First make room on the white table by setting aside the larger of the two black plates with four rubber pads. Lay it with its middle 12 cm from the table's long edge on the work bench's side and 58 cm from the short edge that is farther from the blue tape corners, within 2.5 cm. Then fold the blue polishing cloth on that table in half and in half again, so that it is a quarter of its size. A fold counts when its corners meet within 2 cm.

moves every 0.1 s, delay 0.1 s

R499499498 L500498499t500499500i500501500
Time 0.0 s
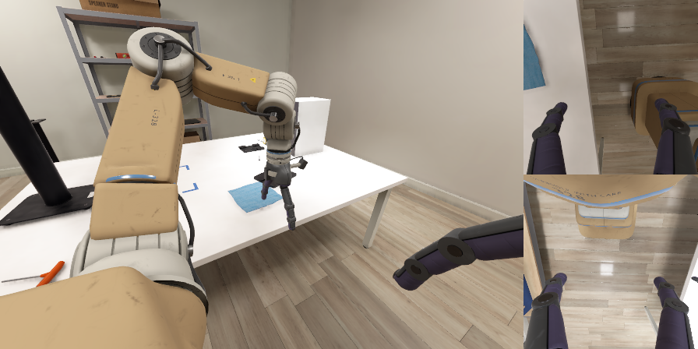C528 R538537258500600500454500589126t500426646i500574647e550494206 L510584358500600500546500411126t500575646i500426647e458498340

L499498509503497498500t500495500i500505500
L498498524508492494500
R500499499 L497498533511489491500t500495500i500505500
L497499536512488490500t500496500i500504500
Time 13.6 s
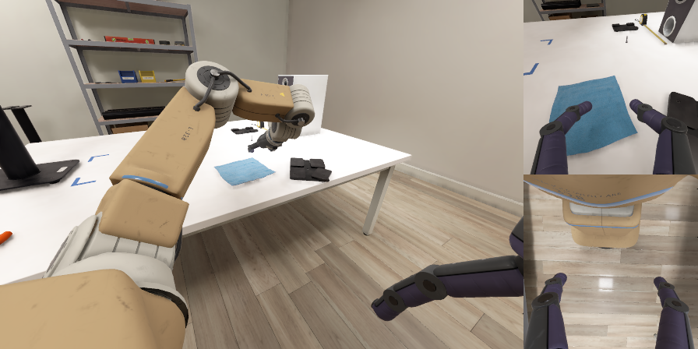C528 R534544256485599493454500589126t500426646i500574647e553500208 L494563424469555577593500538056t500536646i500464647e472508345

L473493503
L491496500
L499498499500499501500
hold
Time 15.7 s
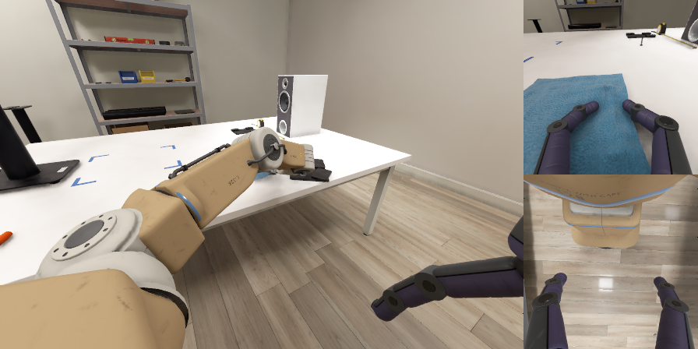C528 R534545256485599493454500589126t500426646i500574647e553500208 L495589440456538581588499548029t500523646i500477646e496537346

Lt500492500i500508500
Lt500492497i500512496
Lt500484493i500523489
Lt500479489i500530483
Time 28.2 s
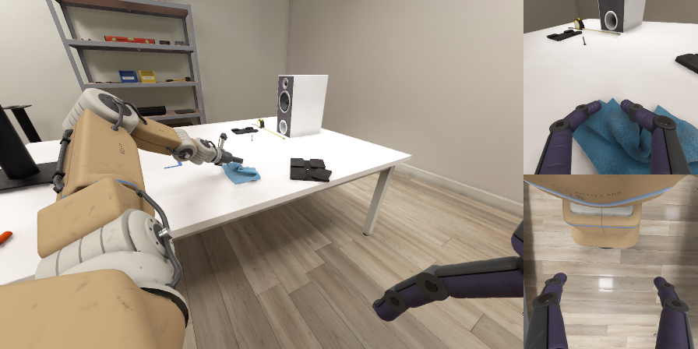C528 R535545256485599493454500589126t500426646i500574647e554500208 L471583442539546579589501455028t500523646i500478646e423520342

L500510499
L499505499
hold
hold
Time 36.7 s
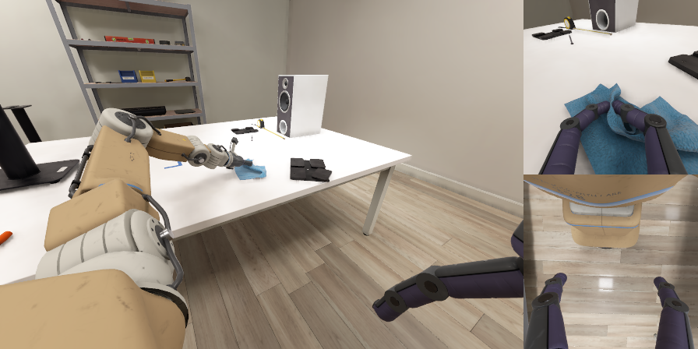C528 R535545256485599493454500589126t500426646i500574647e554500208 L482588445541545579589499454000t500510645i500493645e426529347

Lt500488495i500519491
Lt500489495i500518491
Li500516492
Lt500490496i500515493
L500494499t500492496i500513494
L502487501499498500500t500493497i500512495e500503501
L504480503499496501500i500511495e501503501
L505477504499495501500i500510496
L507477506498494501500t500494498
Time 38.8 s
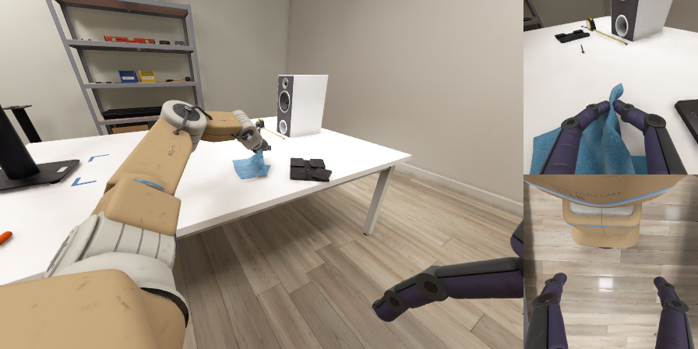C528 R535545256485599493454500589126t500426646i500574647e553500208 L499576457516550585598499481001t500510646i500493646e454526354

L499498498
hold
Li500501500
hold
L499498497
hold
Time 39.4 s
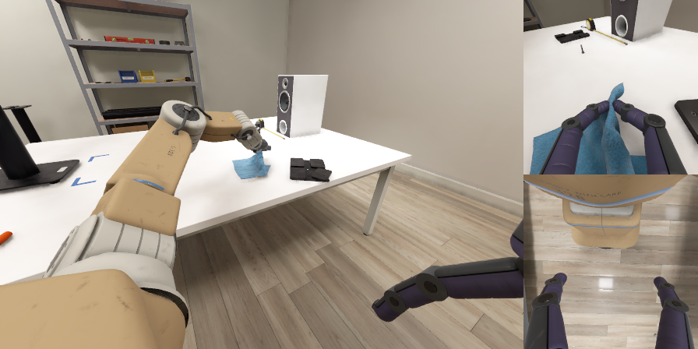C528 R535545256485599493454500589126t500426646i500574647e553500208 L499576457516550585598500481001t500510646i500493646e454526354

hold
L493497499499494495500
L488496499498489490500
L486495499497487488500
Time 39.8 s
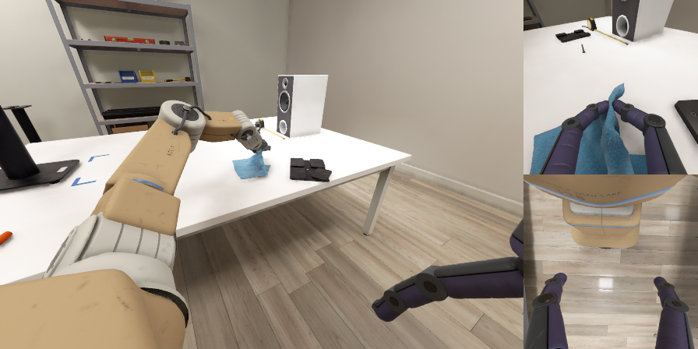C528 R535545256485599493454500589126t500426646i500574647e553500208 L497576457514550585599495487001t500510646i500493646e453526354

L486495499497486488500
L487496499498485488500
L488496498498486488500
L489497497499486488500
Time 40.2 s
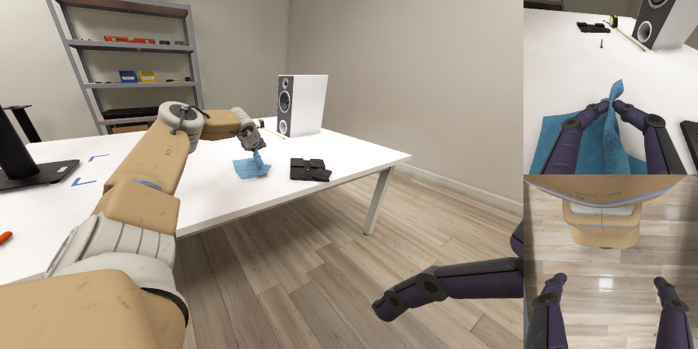C528 R535545256485599493454500589126t500426646i500574647e553500208 L492576457506552585597477508001t500510646i500493646e453527354

L490498497499486488500
L491498497499486488500
L491498497500485488500
L492499497500485488500
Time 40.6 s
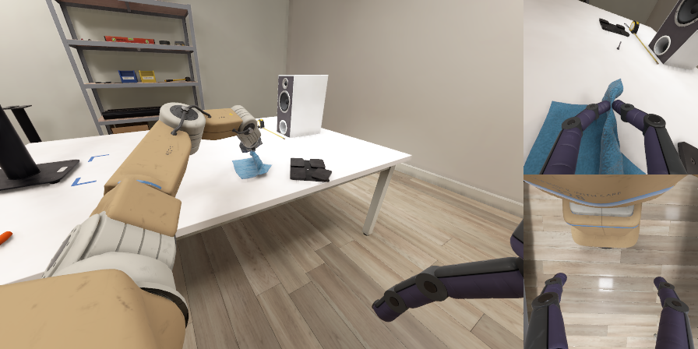C528 R535545256485599493454500589126t500426646i500574647e553500208 L487576457498553585588461527001t500510646i500493646e455527354

L492500496500485488500
L492500496500486488500
L492500496501486488500
L493501497501486489500
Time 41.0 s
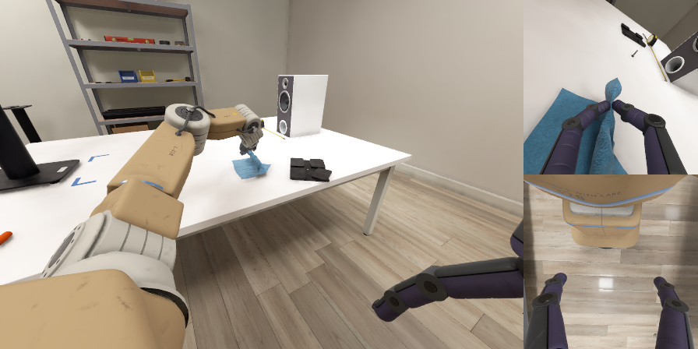C528 R535545256485599493454500589126t500426646i500574647e553500208 L485576456490554584574448542001t500510646i500493646e457527355

L493501496501486488500
L493501496502485488500
L492502496502485489500
L493502497502486489500
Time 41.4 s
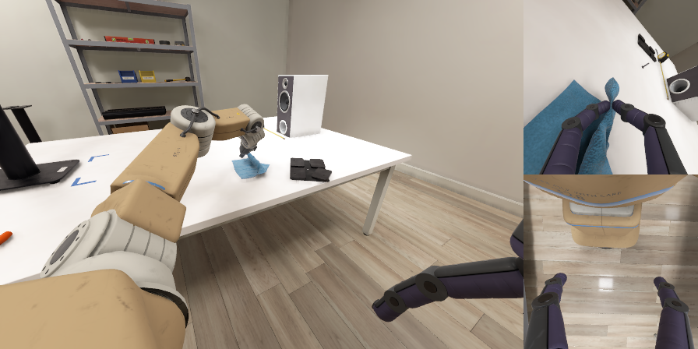C528 R535545256485599493454500589126t500426646i500574647e553500208 L482578455483555582554436555001t500510646i500493646e460529355

L493502497503486488500
L493503496503485489500
L493503496503485489500
L494503496503486489500
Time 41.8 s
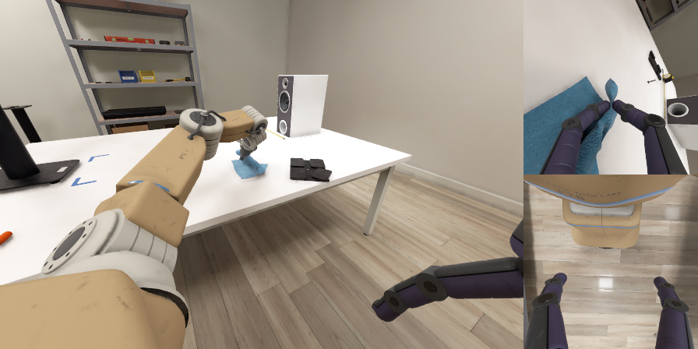C528 R535545256485599493454500589126t500426646i500574647e553500208 L479580454475556579529427561001t500510646i500493646e465530355

L493503497504485488500
L493503497504485489500
L494503496503487490500
L496501497502492493500
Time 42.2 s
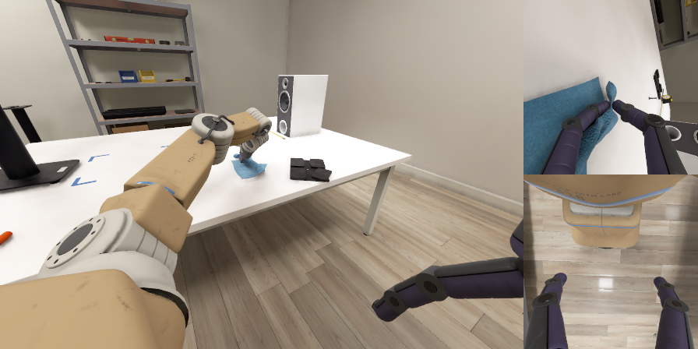C528 R534545256485599493454500589126t500426646i500574647e553500208 L476582454467557576504421561001t500510646i500493646e470533355

hold
L498498497
hold
hold
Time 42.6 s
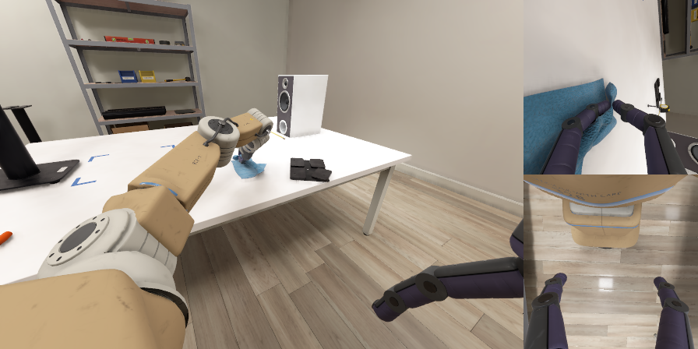C528 R534545256485599493454500589126t500426646i500574647e553500208 L475583454465557574494420559001t500510646i500493646e472534355

L498498495
L498498492
L499498490
L499498490
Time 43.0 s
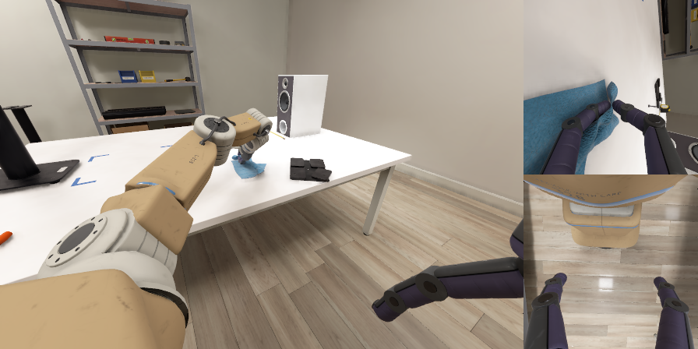C528 R534545256485599493454500589126t500426646i500574647e553500208 L475583452465557574494420559001t500510646i500493646e470533355

L499498493
hold
hold
L499497498t500500501i500500499
L498496497499501501500t500507501i500493501
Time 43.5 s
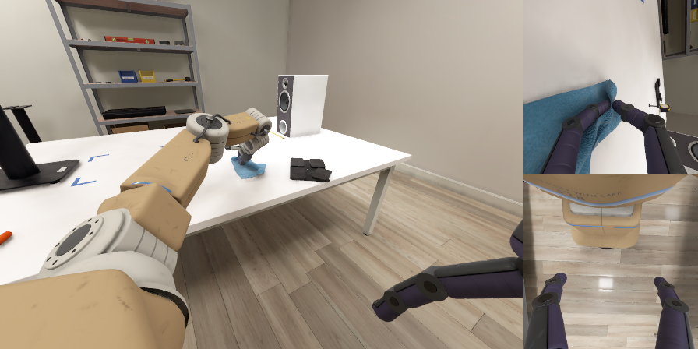C528 R535545256485599493454500589126t500426646i500574647e553500208 L475583450465557574495420559001t500510646i500493646e467532355

Lt500519501i500479501
L499496497500501502500t500526500i500471501
L499496496499501502500t500522499i500475499
L498496494498503503500i500485499
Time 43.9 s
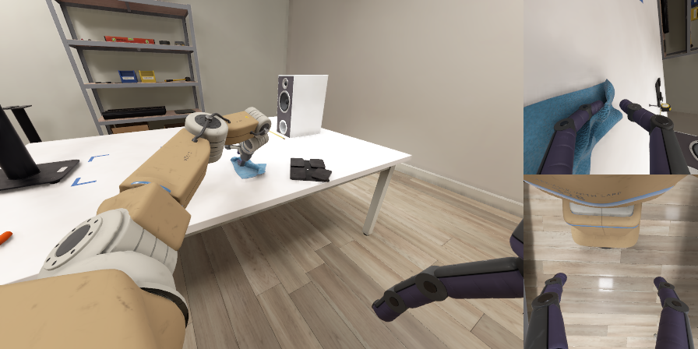C528 R534545256485599493454500589126t500426646i500574647e553500208 L474583450465557574497420560032t500526647i500477648e466532355

L495496490497507507500i500489499e485500502
L493496485496511511500i500490500e476500502
L494494484495513513500i500491500e476499500
L496492486495513513500i500493500
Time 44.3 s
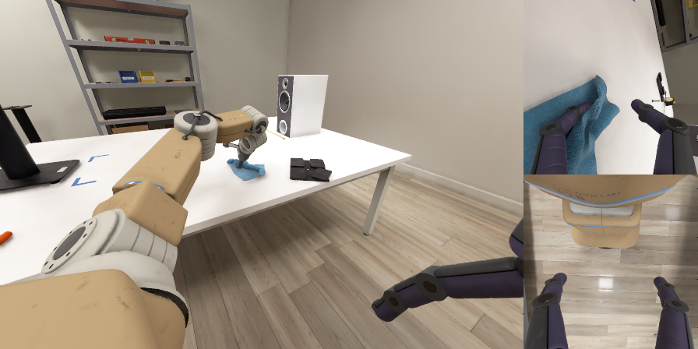C528 R534544256485599493454500589126t500426646i500574647e553500208 L473581446467557575510423563058t500539646i500464646e460530355

L498490488495514513500
L500490489495514513500i500502500
L501488491496514513500
L502487492496514512500i500504500
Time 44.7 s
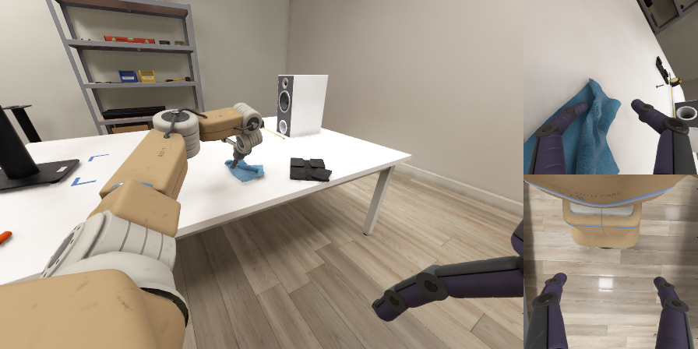C528 R534544256485599493454500589126t500426646i500574647e553500207 L473578442471557577537432564064t500539646i500458646e451530355

L503488492496514512500
L504488492497515512500
L504489493497515512500
L505489493497514512500
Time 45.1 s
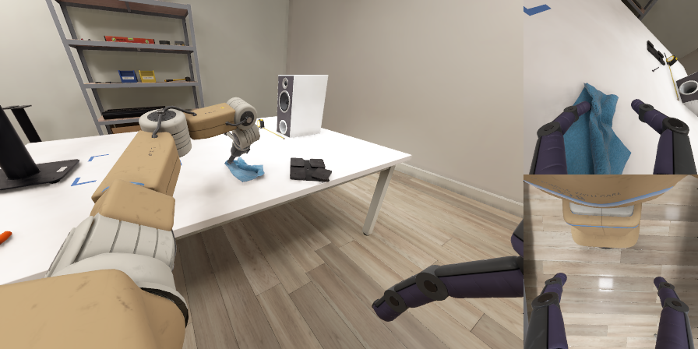C528 R534544256485599493454500589126t500426646i500574647e553500208 L474574439478557579561444556061t500539646i500461646e445529354

L506489492498514512500
L507489492499515511500
L508491492500515511500
L508491492500515511500
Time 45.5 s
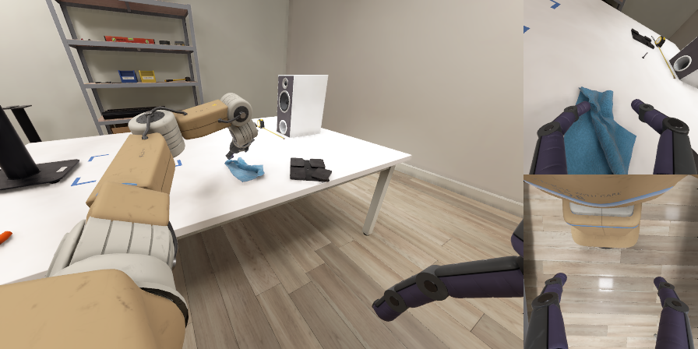C528 R534544256485599493454500589126t500426646i500574647e553500208 L478570436487556582582460541061t500539646i500462646e440531353

L509492491500516512500
L509491492500516511500
L509491492500516511500
L509491492501515511500
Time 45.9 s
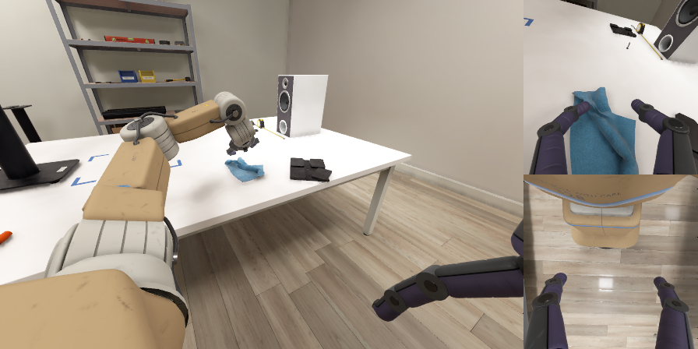C528 R535544256485599493454500589126t500426646i500574647e553500208 L481567433495554584594473523061t500539646i500462646e437533352

L509492491501515512500
L509492492500516512500
L509491492500516511500
L509491492500515510500
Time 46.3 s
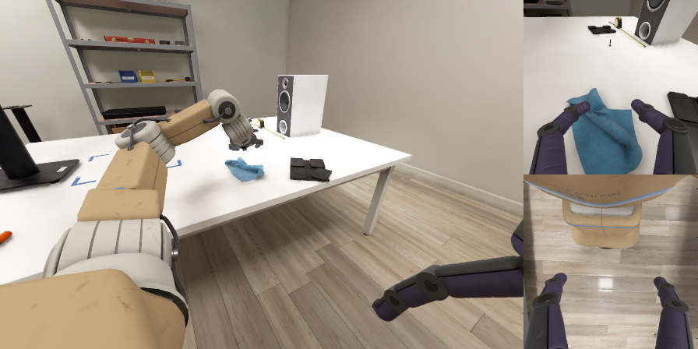C528 R535544256485599493454500589126t500426646i500574647e553500208 L486564430507554584600492497061t500539646i500462646e433537352

L505494494500509506500
hold
hold
L500498499501500500500
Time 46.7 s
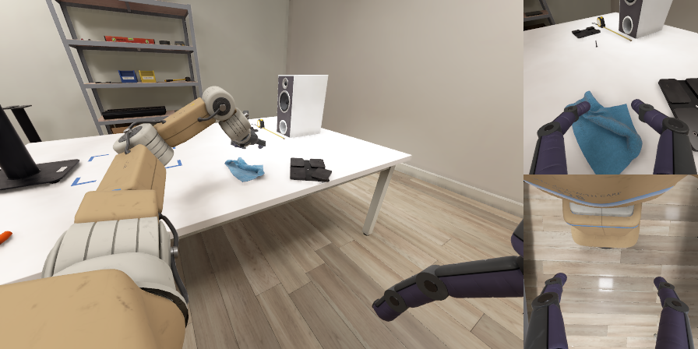C528 R535544256485599493454500589126t500426646i500574647e553500208 L488563428512555583599499487061t500539646i500462646e433537352

hold
L499498499500500500500
hold
hold
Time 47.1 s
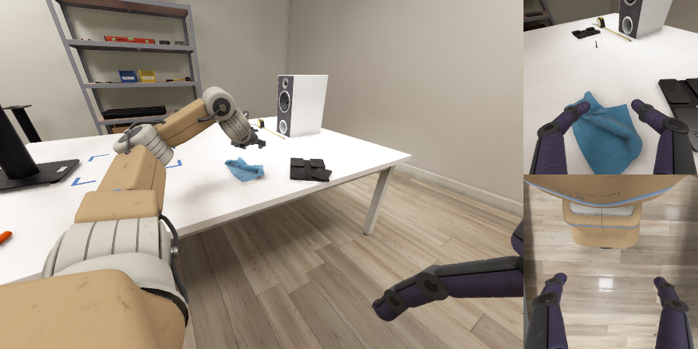C528 R535544256485599493454500589126t500426646i500574647e553500208 L488563429512554583599499486061t500539646i500462646e433538352

hold
hold
hold
L500498499
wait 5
Le500492499
L500497499e499487498
Le499483497
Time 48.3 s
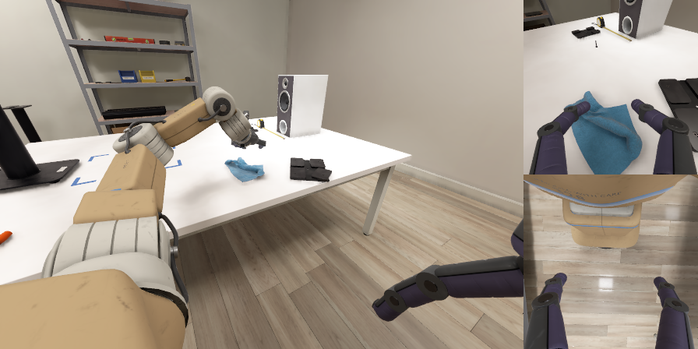C528 R534544256485599493454500589126t500426646i500574647e553500208 L489563429512555583599500486061t500539646i500462646e433536351

Le498480495
L499499498e499476494
Le500471492
Le503466490
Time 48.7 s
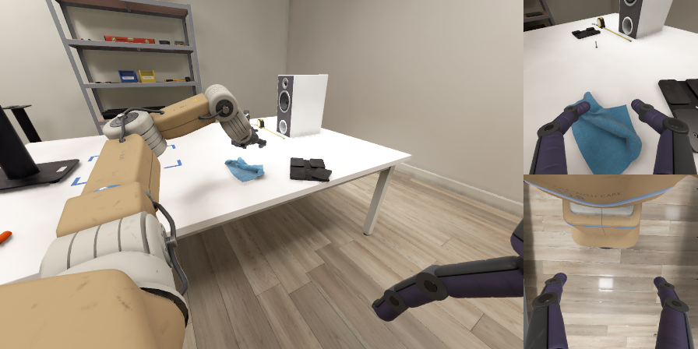C528 R535544256485599493454500589126t500426646i500574647e553500208 L489563429512554583599499487061t500539646i500462646e432528349

Le506466489
Le510465488
L499498499e514466488
Le518468487
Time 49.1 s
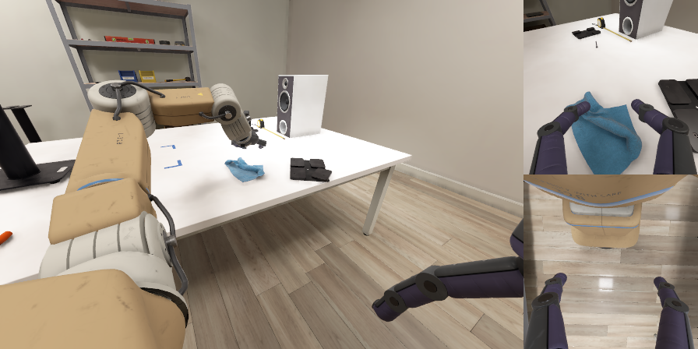C528 R535545256485599493454500589126t500426646i500574647e553500208 L489563429511554583599499487061t500539646i500462646e433514344

Le521470487
Le525472487
Le528473487
Lt500497500i500504500e530478488
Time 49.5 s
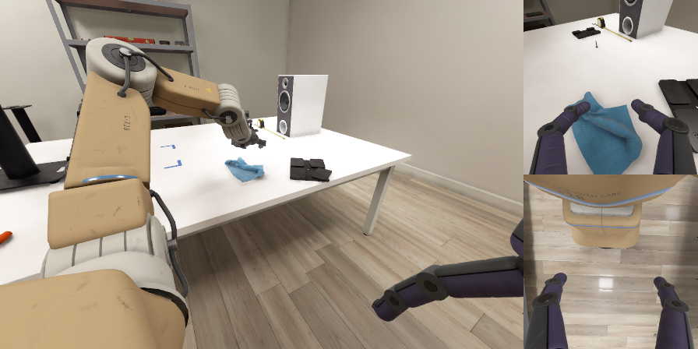C528 R535544256485599493454500589126t500426646i500574647e553500208 L489563429511554583599499487061t500539646i500462646e444497337

L501505502500506500500t500488500i500512500e518490495
L504514506499513500500t500494500i500505500e498506505
L505518508499517500500t500492499i500511499
L505519508500518500500t500496500i500505500
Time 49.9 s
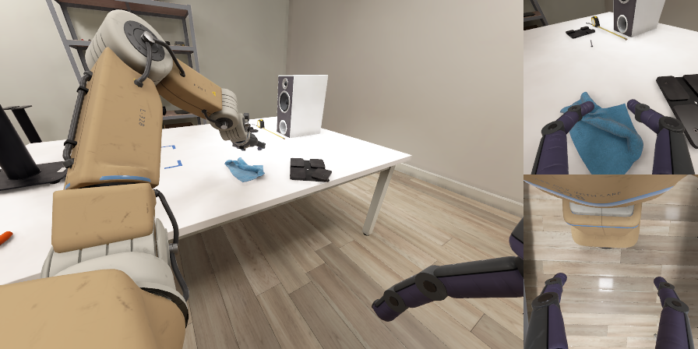C528 R534545256485599493454500589126t500426646i500574647e553500208 L490567431521555581597499475045t500531646i500469646e445497337

L506518508500518500500t500494499i500508499
L506518509500518500500t500499501i500501501
L506518509500518500500t500495499i500509498
L506519508500518500500t500501501i500499501
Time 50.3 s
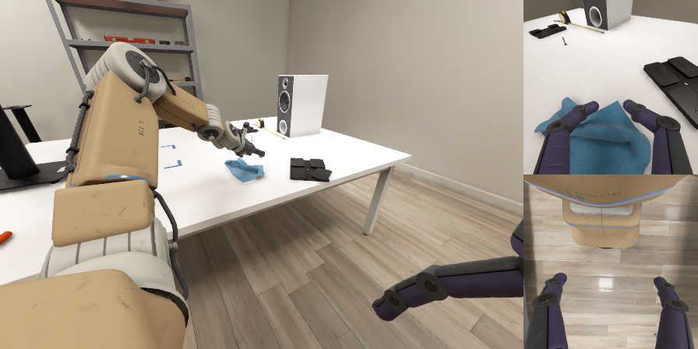C528 R535544256485599493454500589126t500426646i500574647e553500208 L493576435541556572587500451035t500527646i500475646e440507343

L504520506500515500500
L503521505500511499500
L502519502501506499500t500501500
L500514500
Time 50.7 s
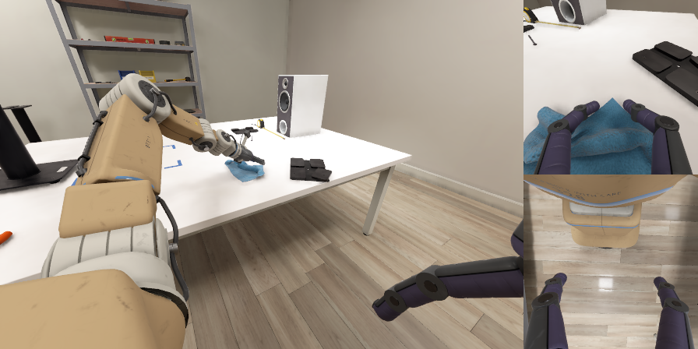C528 R535544256485599493454500589126t500426646i500574647e553500208 L495584437553556563577500436035t500527646i500475647e438515347

L499507499
L499502499
Li500499500
hold
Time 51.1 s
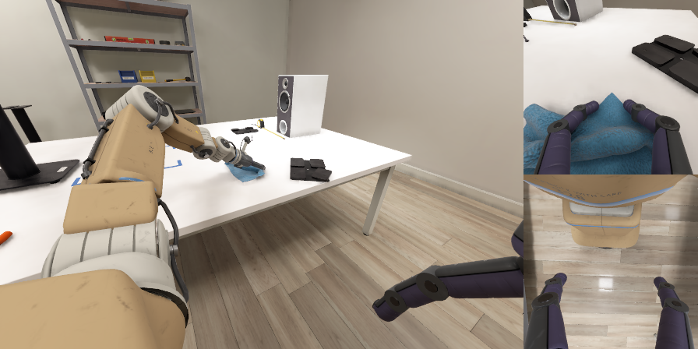C528 R535545256485599493454500589126t500426646i500574647e554500208 L496588438554555563576500435036t500527646i500475647e438519348

Lt500496500i500504500
Lt500488500i500512500
Lt500488500
Lt500488500i500513500
Lt500497499i500505498
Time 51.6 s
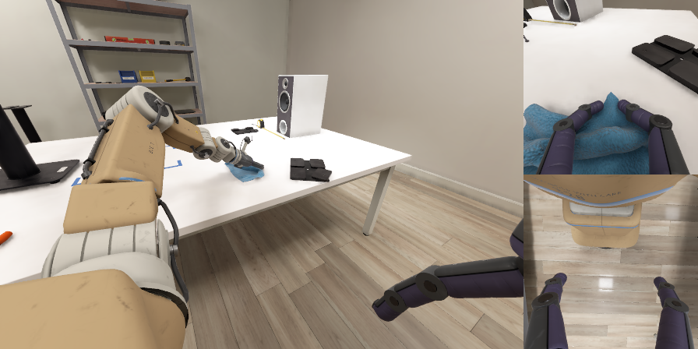C528 R535545256485599493454500589126t500426646i500574647e554500208 L496588438555555563576500435014t500516646i500485647e438519349

Lt500493497i500510496
Lt500490496i500514494
Li500512496
hold
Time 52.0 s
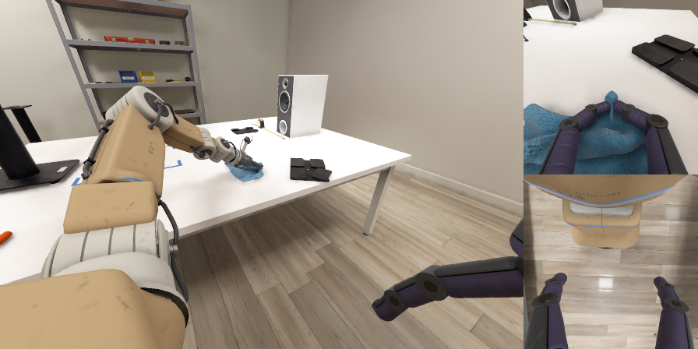C528 R535545256485599493454500589126t500426646i500574647e553500208 L496588437555555563576500435000t500510644i500493644e438519349

hold
Lt500494498
hold
L500492496498495499500
L499485493497490497500i500508497
L500479490497485495500t500495498i500506498
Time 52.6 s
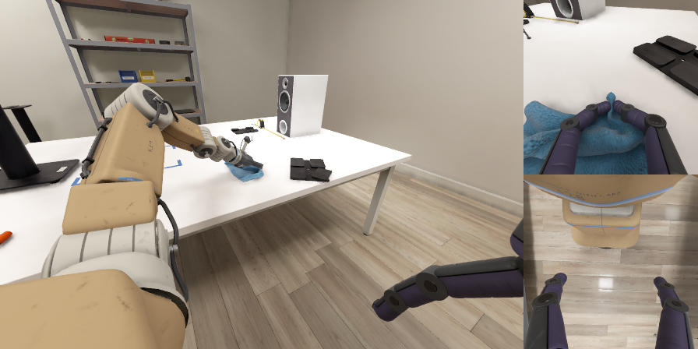C528 R535545256485599493454500589126t500426646i500574647e553500208 L495586436551556565580497440000t500510645i500493645e438516347

L500479489497483494500t500497499i500503499
L500482490496483493500t500498499i500502499
L500486491496483493500
L500488491496483493500t500498500i500502500
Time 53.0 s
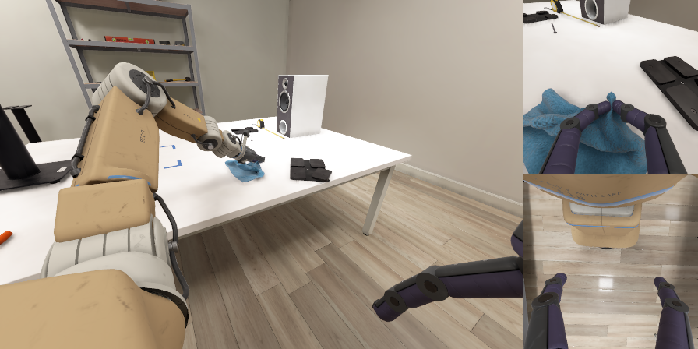C528 R535545256485599493454500589126t500426646i500574647e553500208 L495580433541555573590487459000t500510645i500493645e438510344

L500490491497483493500
L500491491497482492500i500503499
L500493491497483492500i500502499
L499494492498483492500
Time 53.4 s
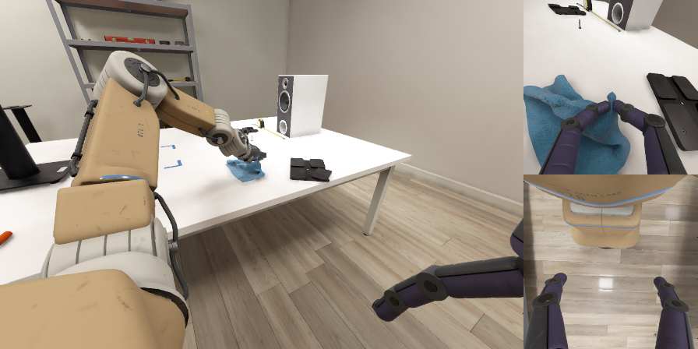C528 R535545256485599493454500589126t500426646i500574647e553500208 L495577430526555579596474487000t500510646i500493645e442505342

L498494492498483492500
L498495492498483491500t500498499
L498496492498483491500i500501500
L498496493498483491500t500499500
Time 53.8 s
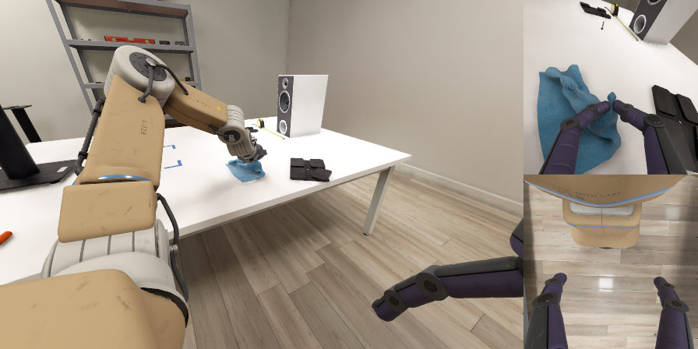C528 R535545256485599493454500589126t500426646i500574647e553500208 L494575427513555582592462511000t500509645i500492645e446504342

L498496493499483491500i500500501
L498497493499483491500
L497498493499482491500
L497498493499482491500
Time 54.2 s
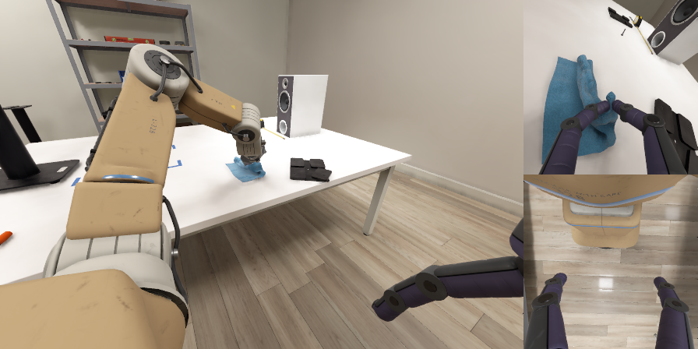C528 R534545256485599493454500589126t500426646i500574647e553500208 L493575424500556583580451533001t500509646i500492646e454503343

L497499492500483491500
L497499492501483491500e519505504
L496500492501483491500e517509506
L496500492501483491500e519508505
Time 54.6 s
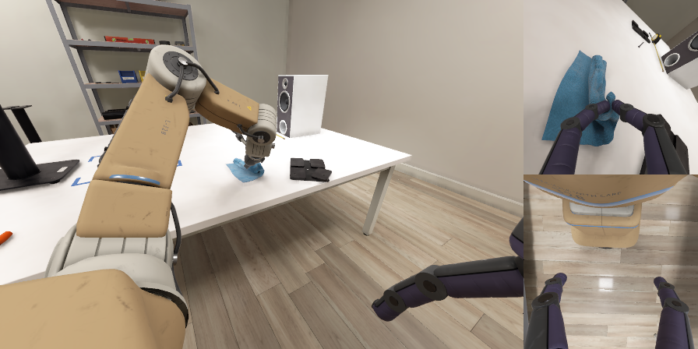C528 R534545256485599493454500589126t500426646i500574647e553500208 L491575422488556582565442549001t500509646i500492647e459504344

L496501492502483491500
L496501492502483491500
L496502492502483491500
L496502492503483491500e524503498
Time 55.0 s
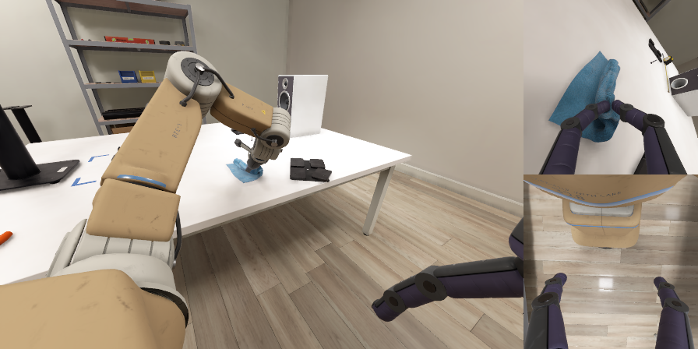C528 R534545256485599493454500589126t500426646i500574647e553500208 L489577419476557579543434561001t500509646i500491647e466506345

L496502492503483492500
L496502492503483492500
L496503492504483491500
L496504492504483492500
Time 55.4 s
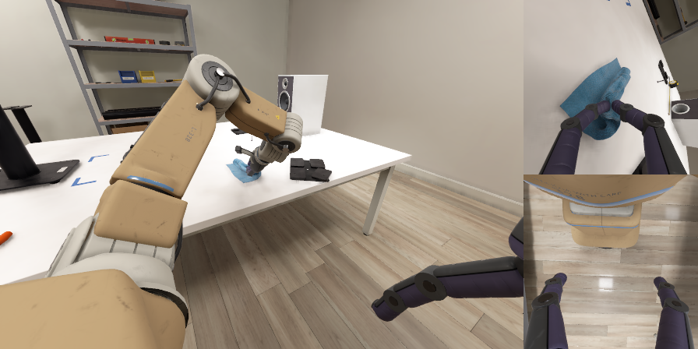C528 R534545256485599493454500589126t500426646i500574647e553500208 L487578416464557574519427565001t500509646i500491647e474507344

L497505492504483492500
L497506491504483492500
L497506491505484492500
L497504494503489495500
